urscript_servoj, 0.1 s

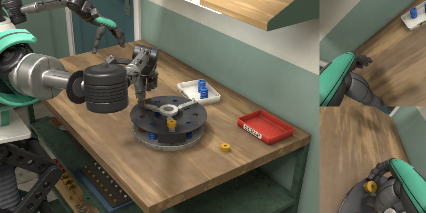R joints 127 73 -124 124 103 -46 -16, 424 -176 94, -2 -1 -100, 51 86 -2, 35, tips 15 21 124, 24 71 125, 6 72 126, -10 41 66, -21 39 59. L joints 76 55 -60 126 53 -90 62, 485 154 149, 0 -1 -100, -100 0 0, 96, tips 15 12 123, 21 -106 124, 4 -106 125, -13 -107 122, -28 -104 102. Torso joints 238. Base. Camera -244 -1310 796, 48 73 -48, 84 -55 0
servoj([2.2131, 1.2761, -2.1690, 2.1675, 1.8030, -0.7952, -0.2746]) # right
rq_move(161) # right
set_thumb([0.015, 0.021, 0.124]) # right
set_index([0.024, 0.071, 0.125]) # right
set_middle([0.006, 0.072, 0.126]) # right
set_ring([-0.010, 0.041, 0.066]) # right
set_little([-0.021, 0.039, 0.059]) # right
servoj([1.3290, 0.9670, -1.0487, 2.1912, 0.9321, -1.5631, 1.0765]) # left
rq_move(0) # left
set_thumb([0.015, 0.012, 0.123]) # left
set_index([0.021, -0.106, 0.124]) # left
set_middle([0.004, -0.106, 0.125]) # left
set_ring([-0.013, -0.107, 0.122]) # left
set_little([-0.028, -0.104, 0.102]) # left
set_torso([0.238])
set_base([0.000, 0.000, 0.0000])

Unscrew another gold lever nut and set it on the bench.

servoj([2.1910, 1.3161, -2.1302, 2.3138, 1.3521, -0.8389, 0.4262]) # right
set_thumb([0.015, 0.022, 0.124]) # right
set_index([0.024, 0.071, 0.126]) # right
set_ring([-0.010, 0.041, 0.065]) # right
servoj([1.3267, 0.9660, -1.0452, 2.1920, 0.9306, -1.5659, 1.0757]) # left
set_base([0.000, 0.000, 0.0001])
